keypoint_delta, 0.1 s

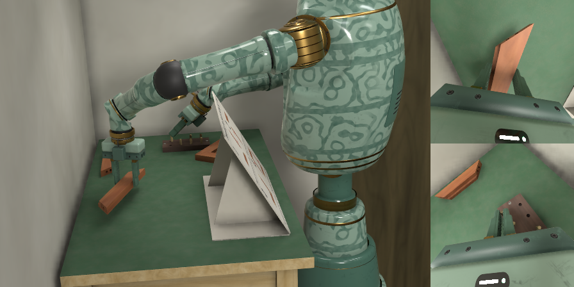R -171 698 2126, -69 71 13, 29 10 95, 6. L -283 710 1746, -1 100 0, 97 1 -24, 44. Base. Camera 765, -2 33 94, 100 5 0

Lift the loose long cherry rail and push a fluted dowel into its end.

R522496497497495480497504464 L532495556486499491514499510 B500500500
